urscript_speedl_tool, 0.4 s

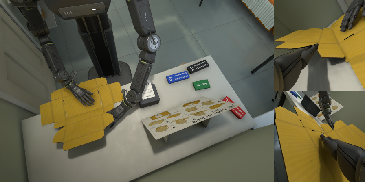R -329 1012 377, 18 97 -15, 76 -23 -61, 27, tips 47 87 62, 23 122 79, 3 131 82, -15 123 80, -34 104 70. L -133 985 242, -23 95 -19, 74 30 60, 26, tips 47 -87 63, 23 -122 79, 3 -129 86, -15 -121 82, -34 -104 70. Base. Camera 1740, 0 92 39, 100 0 0

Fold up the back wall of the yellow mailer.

speedl(in_tool([0.000, 0.000, 0.000, 0.00, 0.00, 0.00]), a=5) # right
rq_move(214) # right
set_thumb([0.000, 0.000, 0.000]) # right
set_index([-0.002, -0.002, 0.004]) # right
set_middle([0.002, -0.008, 0.009]) # right
set_ring([0.001, -0.006, 0.004]) # right
set_little([0.000, 0.000, 0.000]) # right
speedl(in_tool([0.070, -0.021, -0.148, 0.02, 0.17, 0.46]), a=5) # left
rq_move(201) # left
set_thumb([0.005, 0.002, 0.000]) # left
set_index([0.001, 0.006, 0.009]) # left
set_middle([0.000, 0.000, 0.000]) # left
set_ring([0.000, 0.000, 0.000]) # left
set_little([0.000, 0.000, 0.000]) # left
set_base([0.000, 0.000, 0.000])
